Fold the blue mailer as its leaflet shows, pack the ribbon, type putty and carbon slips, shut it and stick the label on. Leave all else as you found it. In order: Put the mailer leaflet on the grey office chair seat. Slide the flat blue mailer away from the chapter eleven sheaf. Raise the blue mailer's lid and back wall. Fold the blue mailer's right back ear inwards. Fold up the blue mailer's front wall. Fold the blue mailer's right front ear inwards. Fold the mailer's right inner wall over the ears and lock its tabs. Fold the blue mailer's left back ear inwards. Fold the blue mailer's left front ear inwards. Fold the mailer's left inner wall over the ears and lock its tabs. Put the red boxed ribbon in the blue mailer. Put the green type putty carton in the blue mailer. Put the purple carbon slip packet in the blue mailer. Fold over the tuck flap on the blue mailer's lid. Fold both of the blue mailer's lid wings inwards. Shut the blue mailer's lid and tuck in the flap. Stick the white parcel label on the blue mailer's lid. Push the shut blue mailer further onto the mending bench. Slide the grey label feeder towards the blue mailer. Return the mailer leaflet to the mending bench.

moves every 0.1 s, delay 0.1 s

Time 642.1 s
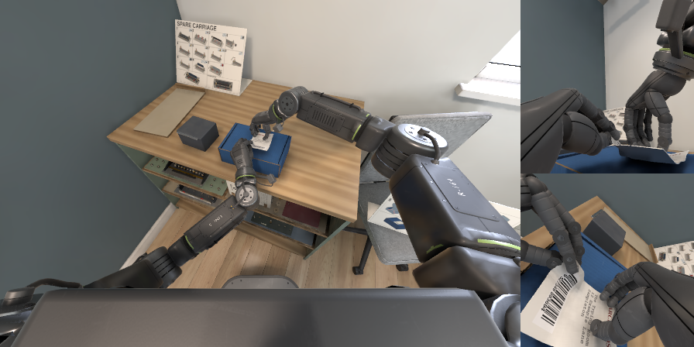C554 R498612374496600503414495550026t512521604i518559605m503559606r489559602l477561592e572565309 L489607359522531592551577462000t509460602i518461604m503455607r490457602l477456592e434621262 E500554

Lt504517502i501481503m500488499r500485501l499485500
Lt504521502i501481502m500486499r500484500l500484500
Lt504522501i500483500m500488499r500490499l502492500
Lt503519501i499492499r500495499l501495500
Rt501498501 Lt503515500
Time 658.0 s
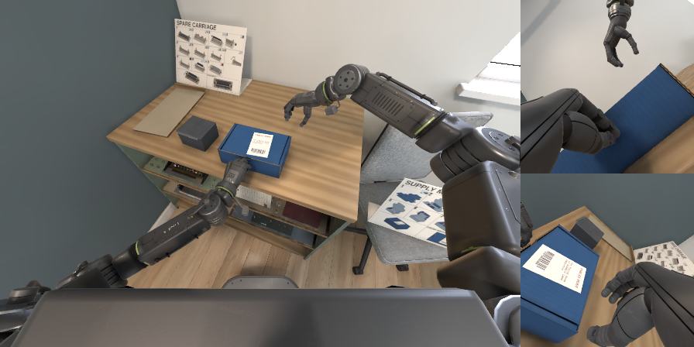C555 R528594372488599507414486550040t512513605i518565605m503565605r489566602l476568592e595559298 L487622343529564571476577440000t510460603i519458605m503456607r489458602l477456592e407613254 E500554

L500500499t501503500i500499500
Lt501502500i500499500
Lt501501500i500499500
Lt501499500i500499501m500502499
hold
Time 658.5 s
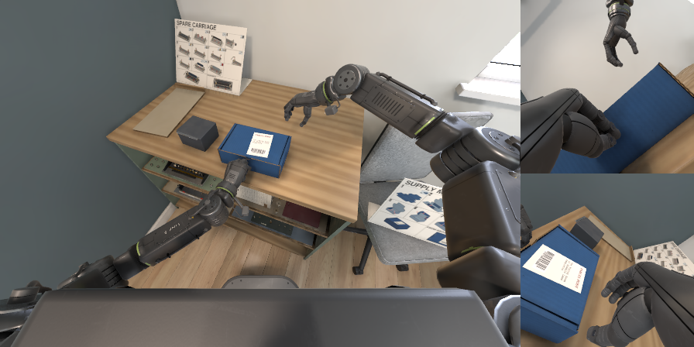C555 R528594372488599507414486550040t512513605i518565605m503565605r489566602l476568592e595559298 L487622343529564571476577440000t510462603i519460605m503456606r489458602l477456592e407613254 E500554

hold
L501499503i501500500
L502499507
L503499509t501500499
L504499511
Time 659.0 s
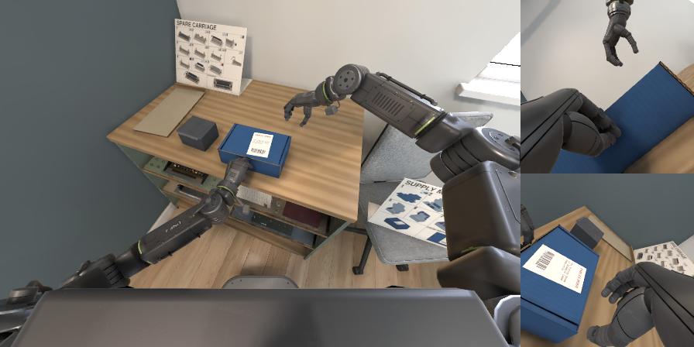C555 R528594372488599507414486550040t512513605i518565605m503565605r489566602l476568592e595559298 L488622345529564571476577440000t511461602i520459605m503457606r489458602l477456592e408613256 E500554

L506499516
L508500521
L510500525t500499500
L511500527e514498523
L511499527
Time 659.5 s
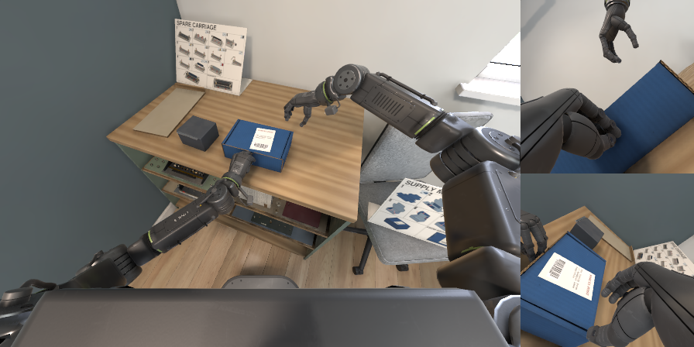C555 R528594372488599507414486550040t512513605i518565605m503565605r489566602l476568592e595559298 L492622354529564571476577440000t511461602i520459605m503457606r489458602l477456592e414614263 E500554

L511499527
L511499526
L511499526
L511499526i499500500
L510498524
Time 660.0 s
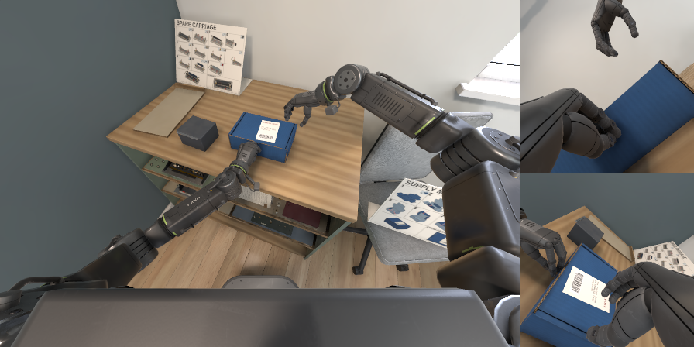C555 R528594372488599507414486550040t512513605i518565605m503565605r489566602l476568592e595559298 L497622366529564571476577440000t511461602i520459605m503457606r489458602l477456592e421613272 E500554

L503497506
L495496488
L493496483
L495497488
hold
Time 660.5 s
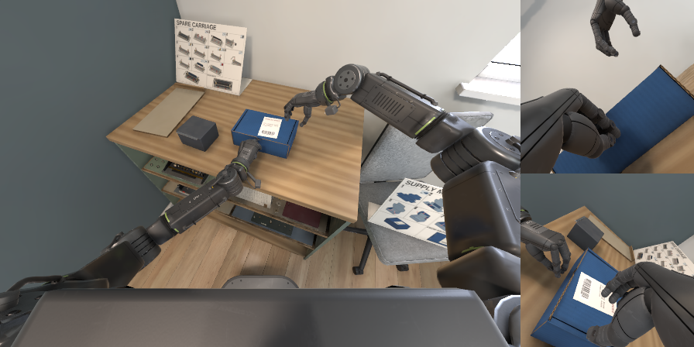C555 R528594372488599507414486550040t512513605i518565605m503565605r489566602l476568592e595559298 L496621365528564571476577440000t510461602i519459605m503457606r489458602l477456592e420613271 E500554

hold
hold
hold
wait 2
L499499498e497497503
L498498498e496497503
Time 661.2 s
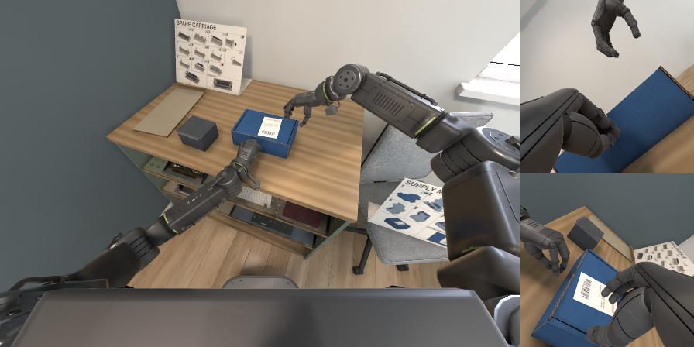C555 R528594372488599507414486550040t512513605i518565605m503565605r489566602l476568592e595559298 L496621365529564571476577440000t510461602i519459605m503457606r489458602l477456592e420612271 E500554

L498498498
hold
hold
L487489497495496501500
L473480496490491502500
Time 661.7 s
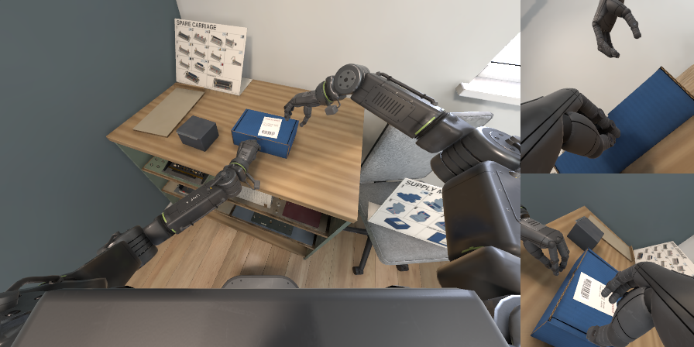C555 R528594372488599507414486550040t512513605i518565605m503565605r489566602l476568592e595559298 L496621364528565571476576440000t510461602i519459605m503457606r489458602l477456592e418611272 E500554

L458475500486490503500
L449475505486491503500
L444477512488493503500e461464511
L442478516490494502500i501500500e463463508
L441480519491495502500e465463505
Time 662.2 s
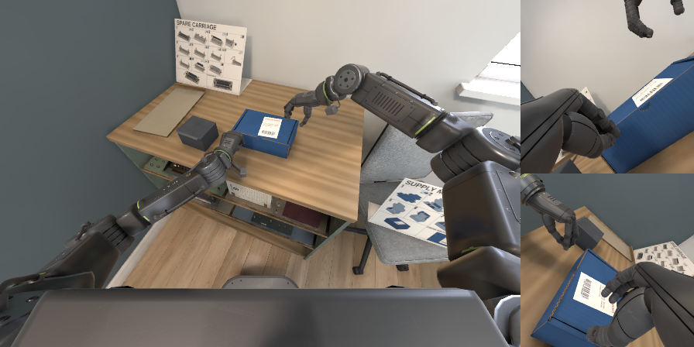C555 R528594372488599507414486550040t512513605i518565605m503565605r489566602l476568592e595559298 L476611366517577561482563425000t510461602i519459605m503457606r489458602l477456592e403598276 E500554

L442482520492496501500e469464503
L442484522492497501500
L441486523492497501500i499500500
L441489524493498500500
L442492525493499500500
